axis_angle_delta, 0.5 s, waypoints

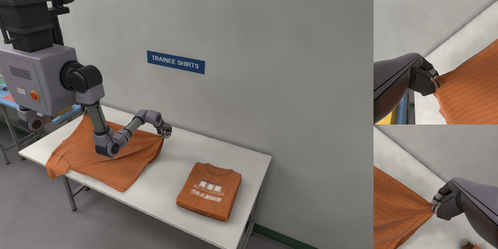R 469 -306 944, -1 0 -100, 100 0 -1, 0, tips 14 45 121, 21 58 125, 5 59 125, -11 53 122, -30 54 109. L 447 300 949, 0 0 -100, -100 0 0, 0, tips 16 -44 122, 22 -60 126, 5 -59 125, -11 -53 122, -29 -54 110. Base. Camera -691 -1053 1900, 76 38 -53, 46 -89 2

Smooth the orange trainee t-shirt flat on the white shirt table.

right position: -0.8 0.0 -0.1; thumb: 0.5 2.1 -1.1; index: -0.1 -1.4 -0.5; middle: 0.0 -0.8 -0.4; ring: 0.0 0.1 0.0; little: 0.0 0.1 0.0
left position: -1.1 0.0 -0.4; gripper: 0.0; thumb: 0.2 -2.2 -1.2; index: -0.1 1.7 -0.7; middle: 0.0 0.8 -0.3; ring: 0.0 -0.1 0.0; little: 0.0 -0.1 0.0
base: 0.0 0.0 0.0
